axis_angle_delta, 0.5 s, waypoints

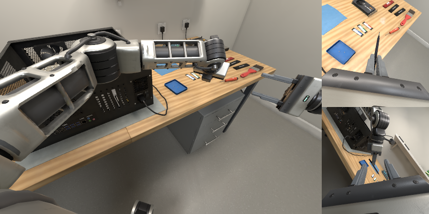R 525 -205 166, 32 95 0, 38 -13 91, 50. L 631 -60 112, 68 -15 -72, -23 -97 -1, 7. Camera 118 20 409, 68 18 -71, 25 -97 0

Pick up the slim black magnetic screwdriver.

right position: 3.8 11.1 -0.1; rotation: 0.30 -0.85 -0.43 0.2
left position: -7.3 7.4 7.7; rotation: 0.19 0.91 -0.38 13.6; gripper: 0.0
